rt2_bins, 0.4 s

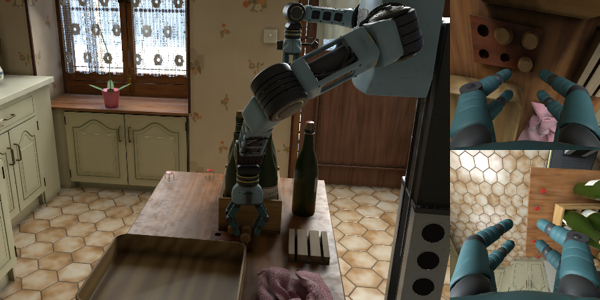R 308 -441 393, 0 0 -100, -10 99 0, 33, tips 19 -25 131, 19 25 131, -19 25 131, -19 -25 131. L 381 138 79, -1 0 -100, -98 -22 1, 38, tips 18 27 131, 19 -27 131, -19 -27 131, -19 27 131. Base. Camera 245 1291 724, 16 -93 -34, -98 -17 1

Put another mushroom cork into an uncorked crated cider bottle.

0 128 128 128 128 128 128 180 128 128 128 128 128 128 128 128 128 128 128 128 128 128 126 128 129 124 169 128 128 128 128 128 128 128 128 128 128 128 128 128 128 128
